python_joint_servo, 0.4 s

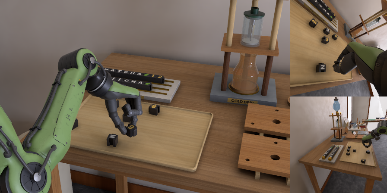R joints -3 28 124 -89 17, 432 -339 59, -7 -31 -95, 97 -24 0, 9, tips 15 29 125, 16 62 126, 7 44 68, -10 40 60. Torso joints 682. Base. Camera -245 -778 596, 76 44 -49, 50 -87 0
arm.servo_j([-0.050, 0.491, 2.156, -1.560, 0.294])
arm.gripper.move(0.009)
arm.move_thumb(0.015, 0.029, 0.125)
arm.move_index(0.016, 0.062, 0.126)
arm.move_middle(0.007, 0.044, 0.068)
arm.move_ring(-0.010, 0.040, 0.060)
torso.move(0.682)
base.move(0.000, 0.000, 0.000)

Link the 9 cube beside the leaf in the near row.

arm.servo_j([0.228, 0.318, 1.895, -1.487, -0.024])
arm.gripper.move(0.000)
arm.move_thumb(0.016, 0.046, 0.119)
arm.move_index(0.018, 0.046, 0.120)
arm.move_middle(0.007, 0.044, 0.064)
arm.move_ring(-0.010, 0.041, 0.057)
